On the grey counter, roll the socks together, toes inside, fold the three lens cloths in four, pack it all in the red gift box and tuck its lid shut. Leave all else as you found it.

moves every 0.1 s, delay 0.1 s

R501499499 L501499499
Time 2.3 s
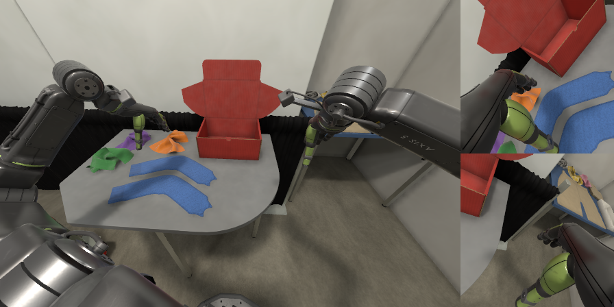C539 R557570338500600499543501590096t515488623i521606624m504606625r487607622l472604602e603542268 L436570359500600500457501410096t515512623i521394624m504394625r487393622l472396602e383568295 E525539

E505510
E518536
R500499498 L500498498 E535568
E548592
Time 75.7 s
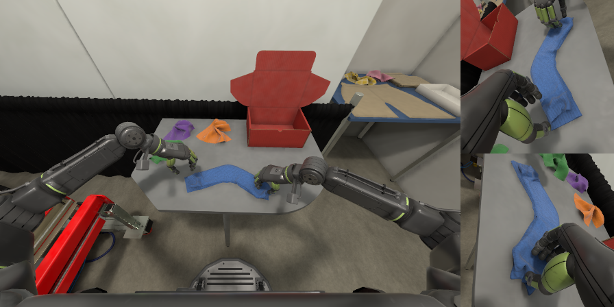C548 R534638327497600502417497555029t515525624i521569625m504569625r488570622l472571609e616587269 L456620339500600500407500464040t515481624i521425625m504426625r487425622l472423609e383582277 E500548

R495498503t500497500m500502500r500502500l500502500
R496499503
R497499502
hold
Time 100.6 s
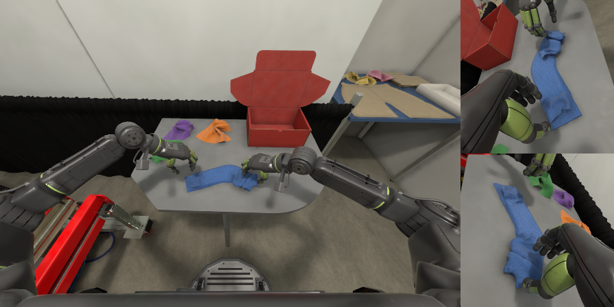C548 R522631335487599508418485555049t515515624i521578625m504578626r488579622l472581610e610590276 L456620339500600500407500464040t515481624i521425625m504426625r487425622l472423609e383582277 E500548

R499517499
R499511500
R500505500
R500501499
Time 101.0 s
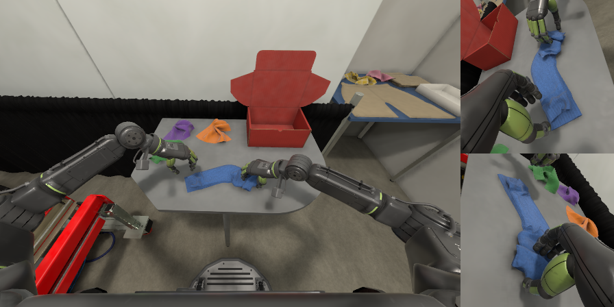C548 R522639335487599508418485555049t515515624i521578625m504578626r488579622l472581610e609593275 L456620339500600500407500464040t515481624i521425625m504426625r487425622l472423609e383582277 E500548

hold
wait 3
R500500500
hold
R500501499
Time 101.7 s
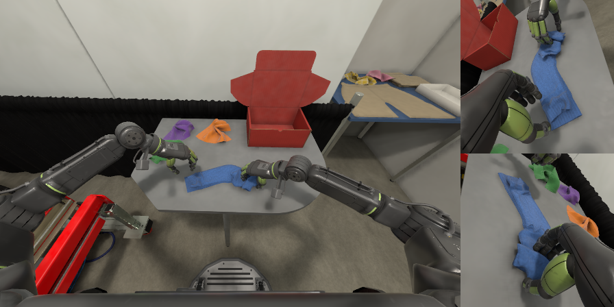C548 R522639335487599508418485555049t515515624i521578625m504578626r488579622l472581610e609593275 L456620339500600500407500464040t515481624i521425625m504426625r487425622l472423609e383582277 E500548

R500501499
R500501499
R500501499
R500501499
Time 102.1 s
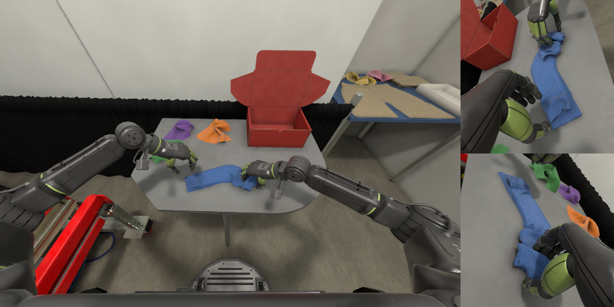C548 R522640335487599508418485555049t515515624i521578625m504578626r488579622l472581610e609594275 L456620339500600500407500464040t515481624i521425625m504426625r487425622l472423609e383582277 E500548

R500501499
hold
hold
Rt500501500
